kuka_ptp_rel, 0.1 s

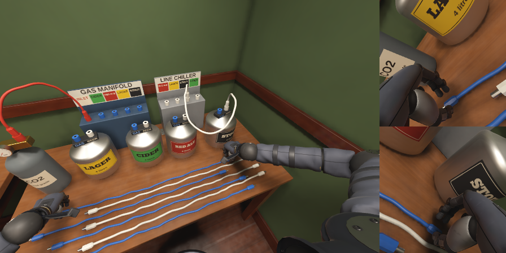R joints 49 66 -83 104 20 -45 63, 516 -351 39, 6 -15 -99, 100 7 5, 23, tips 15 28 124, 24 66 125, 6 66 125, -10 40 66, -21 39 60. L joints 0 67 -31 110 12 -52 54, 460 424 39, 5 25 -97, -99 -7 -7, 23, tips 15 -28 124, 24 -66 125, 6 -66 126, -10 -40 66, -22 -39 60. Torso joints 706. Base. Camera 131 -22 683, 71 -20 -68, -27 -96 0

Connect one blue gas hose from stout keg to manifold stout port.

R: PTP_REL {A1 -0.49, A2 -0.65, A3 0.01, A4 -1.03, A5 -0.55, A6 0.49, A7 0.27}
L: PTP_REL {A1 0.09, A2 -0.72, A3 -0.24, A4 -0.88, A5 -0.47, A6 0.44, A7 -0.19}
L: GRIP(23.5)
